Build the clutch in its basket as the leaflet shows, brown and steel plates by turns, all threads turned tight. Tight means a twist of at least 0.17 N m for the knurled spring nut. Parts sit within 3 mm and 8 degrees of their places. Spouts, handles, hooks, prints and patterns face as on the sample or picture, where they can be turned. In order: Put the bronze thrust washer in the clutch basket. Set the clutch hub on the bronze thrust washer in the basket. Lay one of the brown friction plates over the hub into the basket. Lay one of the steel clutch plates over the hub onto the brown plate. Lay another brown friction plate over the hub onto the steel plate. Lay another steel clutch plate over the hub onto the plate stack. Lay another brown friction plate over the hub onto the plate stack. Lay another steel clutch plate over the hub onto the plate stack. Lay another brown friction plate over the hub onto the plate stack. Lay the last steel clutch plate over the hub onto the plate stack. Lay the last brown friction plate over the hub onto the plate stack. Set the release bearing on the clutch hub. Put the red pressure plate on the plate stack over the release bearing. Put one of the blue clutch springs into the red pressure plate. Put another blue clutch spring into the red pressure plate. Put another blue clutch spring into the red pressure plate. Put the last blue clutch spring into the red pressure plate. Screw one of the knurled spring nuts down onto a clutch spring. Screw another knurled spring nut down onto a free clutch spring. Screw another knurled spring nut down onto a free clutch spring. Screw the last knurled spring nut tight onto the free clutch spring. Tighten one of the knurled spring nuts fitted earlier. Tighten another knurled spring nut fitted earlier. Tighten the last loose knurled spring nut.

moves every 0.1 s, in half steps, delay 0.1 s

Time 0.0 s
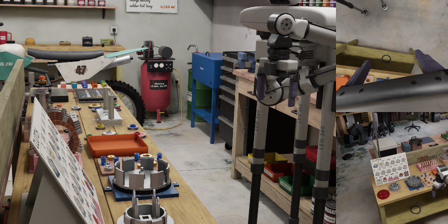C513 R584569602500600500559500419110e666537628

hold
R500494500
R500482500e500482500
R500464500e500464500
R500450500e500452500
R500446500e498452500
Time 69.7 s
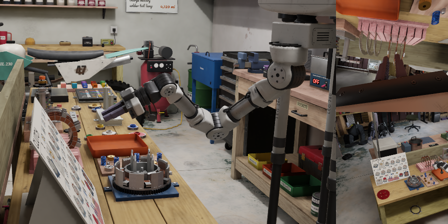C513 R447592639413548486531531410016e551613703

R432496557468512482500e476474503
R435498550470512484500
R435504542474510485500
R442514524484506491500
R449522510491504496500
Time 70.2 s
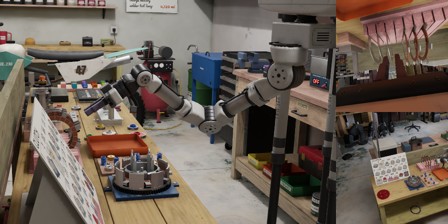C513 R430593652420556481525503403016e544607703

R463522497
R475516497
hold
R498502500500500500500
R500500500
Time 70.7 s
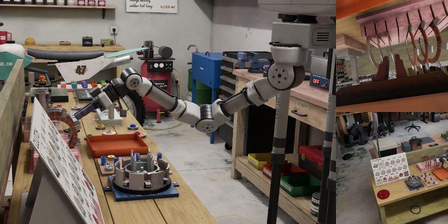C513 R423597652420557480524500403016e541605700

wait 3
R498502498
R496504499
R489508496
R485510495
R483512495
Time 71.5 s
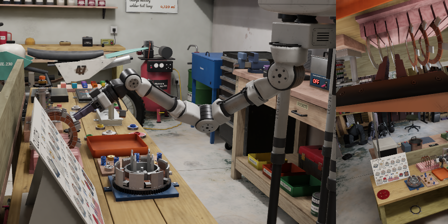C513 R422598652420557480524500403016e541605700

R485510495
R487508497
R491506498
hold
hold
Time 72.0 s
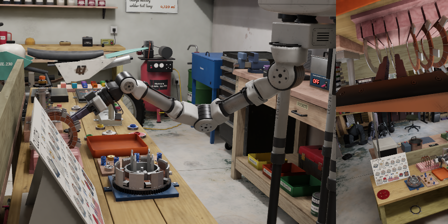C513 R418600650420557480524500403016e539604698

R500500500498500502484
hold
R500500500500500500500
R500500500
hold
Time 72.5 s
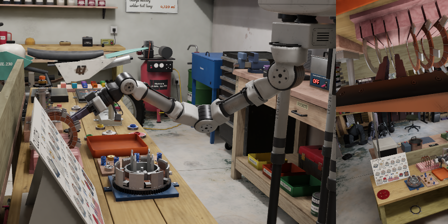C513 R418600650420556480524500403009e539605698

hold
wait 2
R500494500e497492507
R500484500
R500460502
R506444501
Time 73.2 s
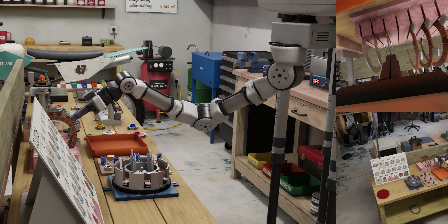C513 R418599650420556480524500403001e539603699

R527438505499498504500
R551446512500498510500
R578464521499498515500e550538533
R597478525499498516500e570556533
R608486527499498516500e583568526
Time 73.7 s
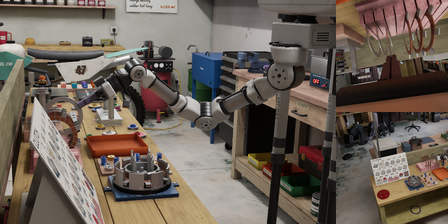C513 R427586653417552479525501403001e542604703

R607488525501498516500e585568515
R601490516504496518500e581562506
R592494500509494516500
R574498473517492515500
R557504448527490513500
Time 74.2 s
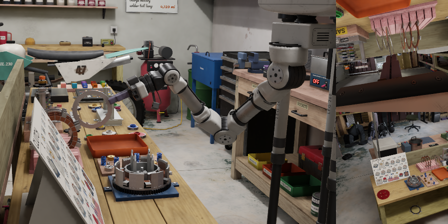C513 R453583657411540478527507404001e562620707

R545508432533488514500
R540508426535488513500e500506490
R540508425535488513500e494500493
R540506425535488513500e488498492
R539506423535488513500e485498489
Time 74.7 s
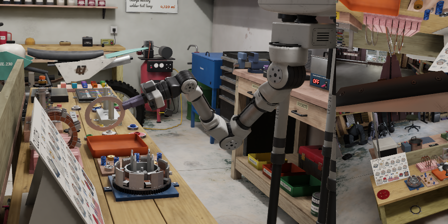C513 R465584642409535480533536413001e565624704

R539506423535488513500e480492490
R540508425535488513500e474488491
R540508425535488513500e467486490
R537506423535488513500
R537506423535488513500
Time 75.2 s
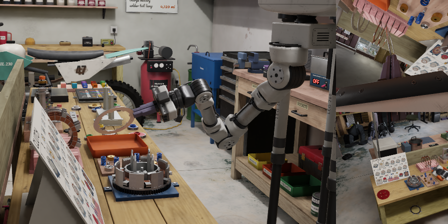C513 R476586622407531481536565432001e559622701

R540506425535488511500
R540506425533488512500
R539506423533486514500e450470467
R539508423535486513500e448468464
R540506425535488513500e446466454
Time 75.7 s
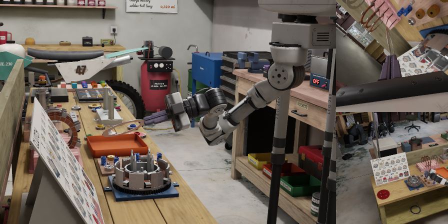C513 R485588603406527479533585459001e547616694

R540506425535488513500
R539506423535488513500
R538508425535488513500
R535512434531490512500
R528514447524492509500
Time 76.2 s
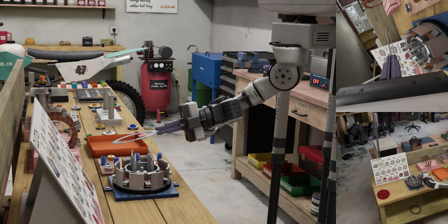C513 R495590584405523477526596492001e534608680

R517514466513494505500
R507512484507496503500
R503506495
R500502500
R500500500
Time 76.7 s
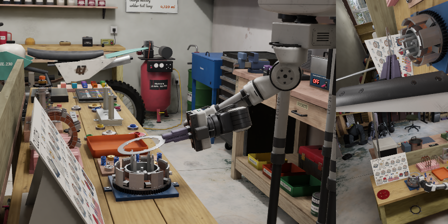C513 R500593576405522476521598505001e532606674

hold
hold
R500508500
R502518500
R502532500e506506507
R502540500498502502500e508508509
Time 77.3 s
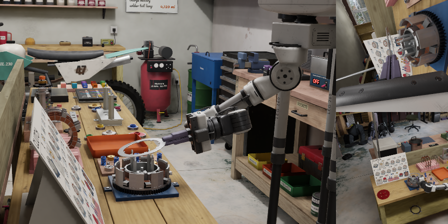C513 R500595576405522476521598505001e532607674

R500540500
R500536500
R500530500
R500526500
R500524500
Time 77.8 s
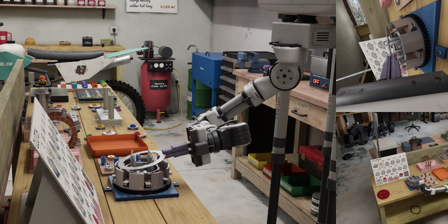C513 R500604576405521476520598504001e534609676

R500522500
R500516500
R500510500
hold
hold
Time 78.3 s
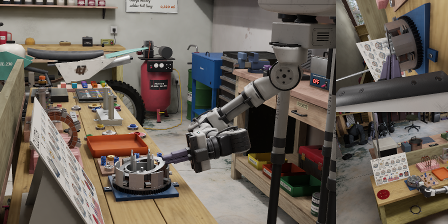C513 R500609576405521477520598504001e536611677

hold
R500500500500500500510
R500500500500500500506
hold
hold
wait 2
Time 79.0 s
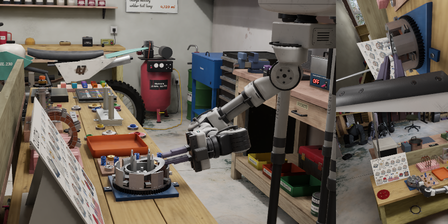C513 R500608576405520476520598503010e536611677

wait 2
R502502502
R507502503
R513500503
R519498504
R524488509
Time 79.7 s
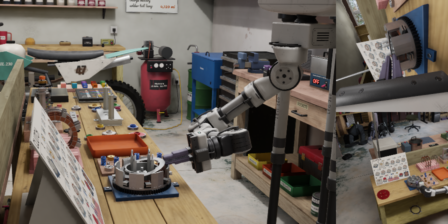C513 R501609576405521477520598504004e536611677

R528480515
R518466529496500499500
R502456540491502498512
R479460545482506493500
R462472543473510489500e516506538
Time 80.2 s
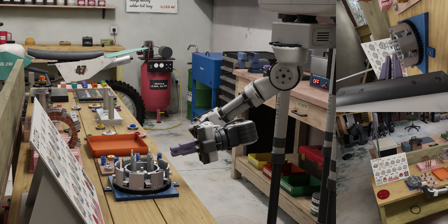C513 R505602582405521476521598501004e537611681

R449486541467512488500
R445492542465512489500
R443494542465512487500
R445492540465512487500
R444492538465512487500
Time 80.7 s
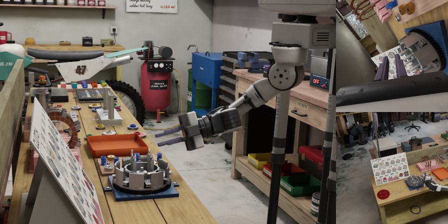C513 R493598592405525479530591473016e543614690

R444494538463512487500
R445494540463512487500
R445492540465512489500e522514510
R445492540465512489500e516510507
R444492538465512487500
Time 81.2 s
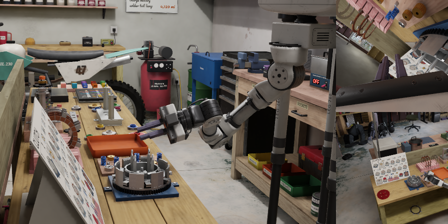C513 R479596602406529481535574442016e551620693

R444494538463512487500
R444492538463512487500
R445492540465512489500
R444492538465512489500
R444492538465512487500e498498498
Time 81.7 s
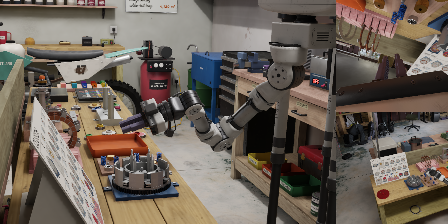C513 R465594612408533481534548419016e553622692

R446492538463512487500e494494501
R447492539463512487500
R446494538465510489500
R444494534467510488500
R444498526471510490500
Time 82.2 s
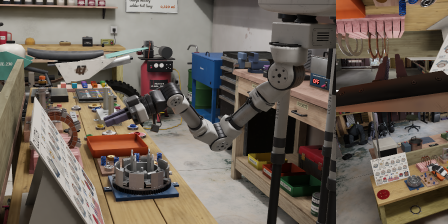C513 R451593621410537479529516406016e552621692

R446506513480508494500
R449514502489504498500
R460514496
R473510495
hold
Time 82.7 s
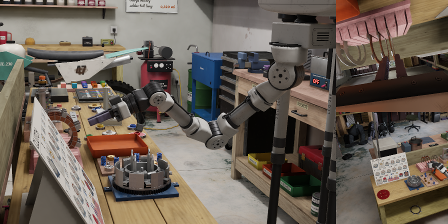C513 R438595624411539478524500403016e548619689

hold
hold
hold
hold
R496502499
R493504497
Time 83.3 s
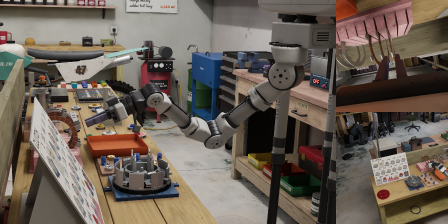C513 R436595624410539478524500403016e547618689

R487506497500500498500e491490504
R483508495
R481508496
R482508493
R485506497
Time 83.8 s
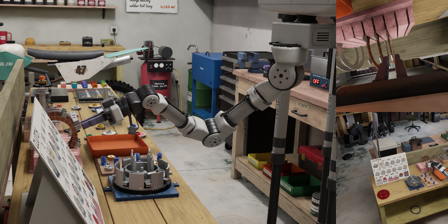C513 R433597623411539478524499403016e545616689

R491504498
R496502499
hold
hold
R500500500500500500484
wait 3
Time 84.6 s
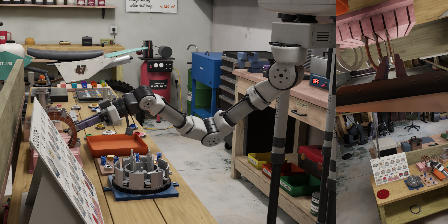C513 R431598623411539478524499403016e544616688

hold
hold
hold
hold
R500494500
R500482500
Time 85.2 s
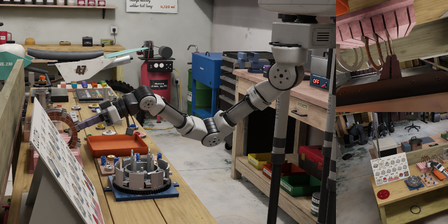C513 R431598623411539478524499403001e544616688

R500458500
R504440499500500502500
R511436494507498505500
R523446485513496505500e482474510
R540468476522494510500e494486509
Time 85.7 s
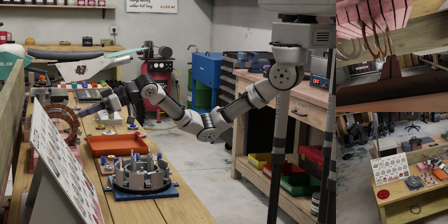C513 R432586622410539478525503403001e540611689

R553492469529492514500e506504509
R562506463534492516500e513514505
R563510460536492517500
R563510460536490517500
R563512460536490517500
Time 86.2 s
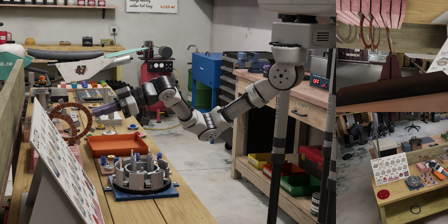C513 R447585613407533482529532410001e541611690

R563510460536492515500e505504503
R565510458536492515500e500498502
R565510460536490515500e498496502
R565510460536490517500e498498500
R563510459536490517500e491494498
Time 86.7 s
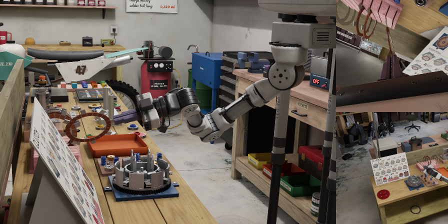C513 R463587603405525483529562427001e542612691

R563510459536490517500e489490494
R563510459536492515500e484486491
R565510460536492515500
R565510458536490515500
R565510458536490517500
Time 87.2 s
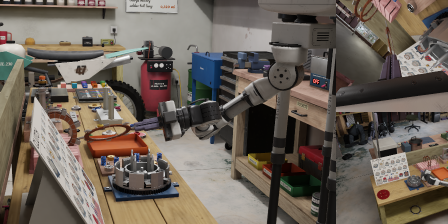C513 R480590593403517482523585453001e539610689

R565510458536492517500
R565510458536492517500e471476469
R565510458536492515500
R563510459536490515500
R558514464531492514500
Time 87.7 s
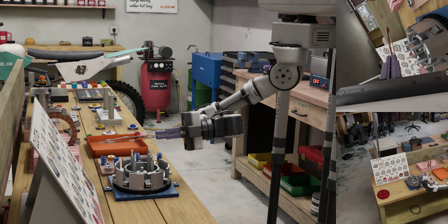C513 R496592583403509479513598484001e533605683

R545516470525494511500
R529516482516496507500
R513514491
R504508497502498502500
hold
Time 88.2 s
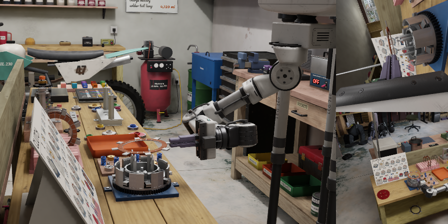C513 R504596577403506476506600501001e530603676

hold
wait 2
R500508500
R500518500
R500536500500502500500
R500548500e506510501
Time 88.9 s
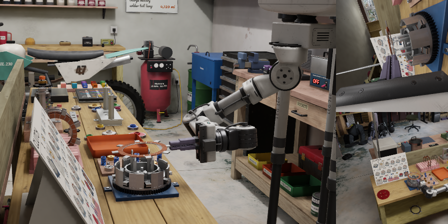C513 R505598577403506475506600501001e531604677

R500550500
R500542500
R500534500
R500528500
R498524500
